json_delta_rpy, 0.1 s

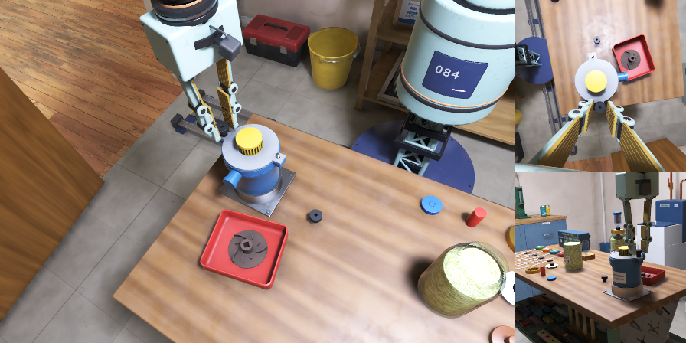R 632 -360 985, 0 0 -100, 96 -28 0, 33. Camera 955 -18 1481, -43 -36 -83, -51 85 -11

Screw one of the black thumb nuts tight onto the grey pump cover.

{"arm": {"rotation": {"roll": 0.0, "pitch": 0.0, "yaw": 8.7}}}
